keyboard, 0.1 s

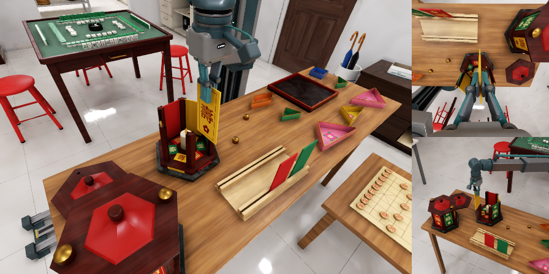R 17 241 386, 1 100 0, -77 1 -64, 3. Base. Camera 577, 3 69 72, 100 -5 0

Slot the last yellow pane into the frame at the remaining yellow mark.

> a21 r4 w10 q7 x3
